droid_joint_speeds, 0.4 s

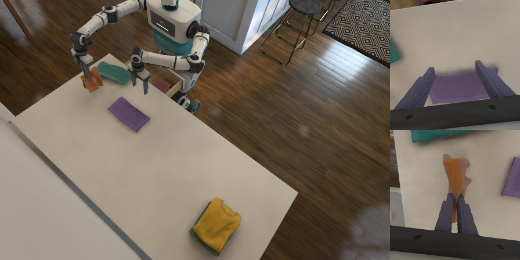R joints 100 2 -87 24 -92 92 -158, 676 -144 958, 15 0 -99, 2 100 0, 9. L joints 102 31 -91 86 -84 93 -124, 522 145 936, 7 0 -100, 0 100 0, 85. Torso joints 280. Base. Camera 1099 901 2128, -42 -23 -88, -62 78 9

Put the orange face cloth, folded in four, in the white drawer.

[0.00, 0.00, 0.00, 0.00, 0.00, 0.00, 0.00, 0.95, -0.09, -0.25, -0.03, -0.68, -0.08, -0.04, -0.43, 0.34, 0.000, 0.000, 0.000, 0.000]
